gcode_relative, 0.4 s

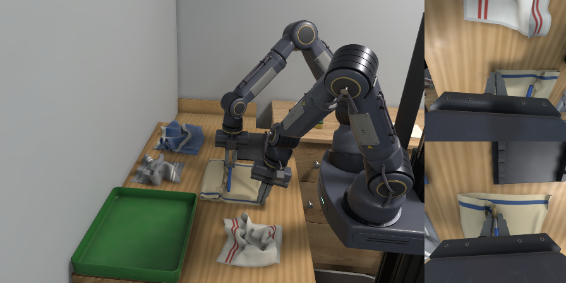R 486 -66 23, 0 0 -100, -100 -5 0, 12. L 375 126 20, 21 0 -98, 98 -1 21, 2. Base. Camera 418 1105 706, 10 -88 -46, -99 -13 2

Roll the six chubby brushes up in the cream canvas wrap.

T1 G91 G1 X-1.2 Y-5.6 Z16.9 A0.0 B0.0 C0.0 S6.9
T2 G91 G1 X0.0 Y0.0 Z0.0 A0.0 B0.0 C0.0 S0.0
